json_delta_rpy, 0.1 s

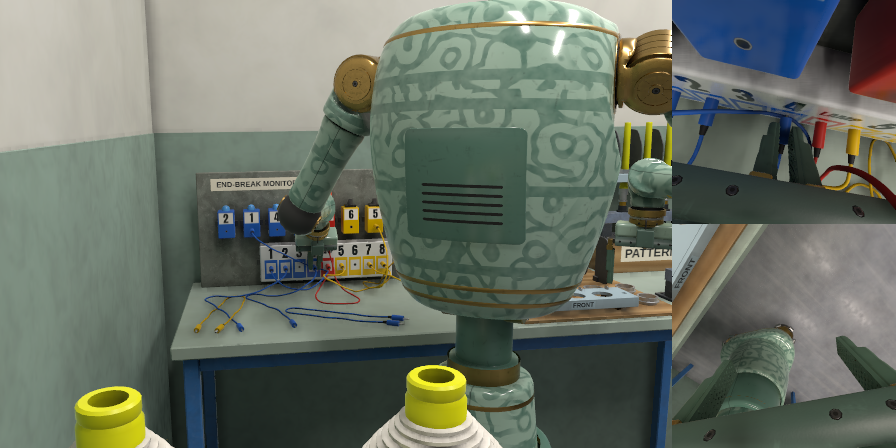R 363 -241 133, 0 0 -100, 0 -100 0, 110. L 439 580 72, 43 30 -85, 57 -82 0, 12. Base. Camera -1039 -239 470, 88 45 -17, 45 -89 -1

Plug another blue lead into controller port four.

{"left": {"position": {"x": -2.3, "y": -1.3, "z": -0.1}, "grip": 0.00}}
